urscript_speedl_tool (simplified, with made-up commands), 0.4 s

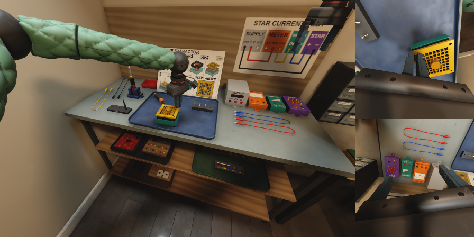R 512 114 583, 0 100 0, -99 0 -11, 110. L 1 379 590, 0 100 0, -72 0 -69, 7. Camera 1260, 0 62 78, 100 0 0

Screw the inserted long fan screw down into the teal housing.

right: speedl(in_tool([0.000, 0.000, 0.000, 0.00, 0.00, 0.00]), a=5)
right: rq_move(0)
left: speedl(in_tool([-0.001, 0.001, 0.000, 0.00, 0.00, 2.08]), a=5)
left: rq_move(255)
